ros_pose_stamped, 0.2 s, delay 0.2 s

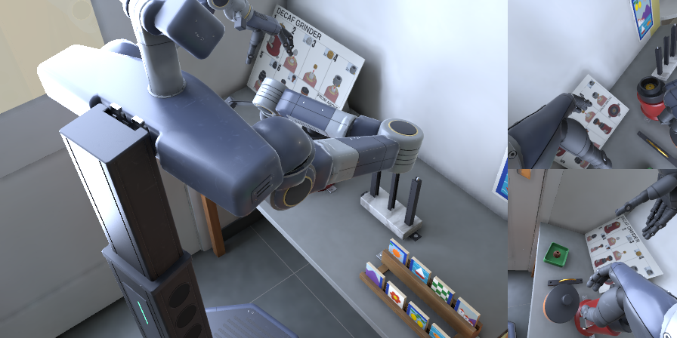R 380 79 975, 0 0 -100, 78 63 0, 34, tips 15 23 124, 24 71 125, 6 72 125, -10 40 66, -22 39 60. L 516 189 1094, 0 0 -100, -83 56 0, 96, tips 15 12 123, 21 -106 124, 4 -106 125, -13 -107 122, -28 -104 102. Base. Camera -432 -672 1981, 48 50 -72, 65 -75 -8
right_pose: {position: {x: 0.3801, y: 0.0795, z: 0.9748}, orientation: {x: 0.430, y: 0.903, z: -0.003, w: 0.000}}
right_gripper: {position: 0.0337}
right_thumb: {thumb_x: 0.0149, thumb_y: 0.0225, thumb_z: 0.1241}
right_index: {index_x: 0.0240, index_y: 0.0708, index_z: 0.1254}
right_middle: {middle_x: 0.0060, middle_y: 0.0717, middle_z: 0.1255}
right_ring: {ring_x: -0.0098, ring_y: 0.0402, ring_z: 0.0656}
right_little: {little_x: -0.0216, little_y: 0.0393, little_z: 0.0597}
left_pose: {position: {x: 0.5160, y: 0.1889, z: 1.0936}, orientation: {x: 0.469, y: -0.883, z: 0.001, w: 0.000}}
left_gripper: {position: 0.0960}
left_thumb: {thumb_x: 0.0150, thumb_y: 0.0120, thumb_z: 0.1231}
left_index: {index_x: 0.0211, index_y: -0.1057, index_z: 0.1242}
left_middle: {middle_x: 0.0040, middle_y: -0.1062, middle_z: 0.1253}
left_ring: {ring_x: -0.0125, ring_y: -0.1069, ring_z: 0.1215}
left_little: {little_x: -0.0281, little_y: -0.1044, little_z: 0.1022}
base: {forward: 0.0000, left: 0.0000, turn_left: 0.000}

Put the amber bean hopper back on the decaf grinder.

right_pose: {position: {x: 0.3633, y: 0.0932, z: 0.9344}, orientation: {x: 0.390, y: 0.921, z: 0.001, w: 0.000}}
right_gripper: {position: 0.0339}
right_thumb: {thumb_x: 0.0146, thumb_y: 0.0214, thumb_z: 0.1248}
right_index: {index_x: 0.0240, index_y: 0.0709, index_z: 0.1255}
right_middle: {middle_x: 0.0060, middle_y: 0.0718, middle_z: 0.1256}
right_ring: {ring_x: -0.0098, ring_y: 0.0403, ring_z: 0.0660}
right_little: {little_x: -0.0213, little_y: 0.0395, little_z: 0.0591}
left_pose: {position: {x: 0.5161, y: 0.1892, z: 1.0936}, orientation: {x: 0.469, y: -0.883, z: 0.001, w: 0.000}}
base: {forward: 0.0001, left: 0.0000, turn_left: 0.000}
